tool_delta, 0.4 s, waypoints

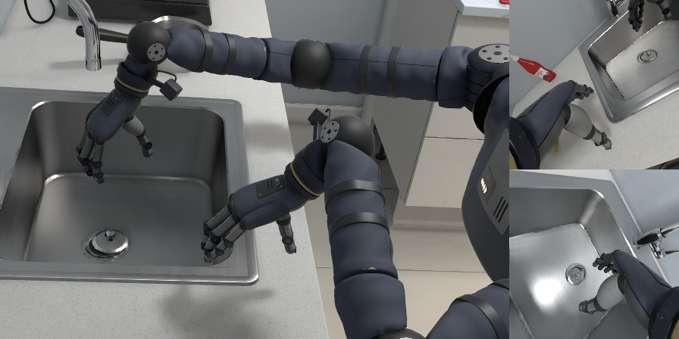R -152 783 1076, 20 97 13, -81 24 -54, 80, tips 15 -1 124, 21 94 126, 4 94 125, -13 95 121, -28 96 107. L 69 721 815, 0 100 0, 100 0 7, 96, tips 15 12 123, 21 -106 124, 4 -106 125, -13 -107 122, -28 -104 102. Camera 965, 6 58 81, 99 -10 0

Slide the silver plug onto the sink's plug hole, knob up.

done
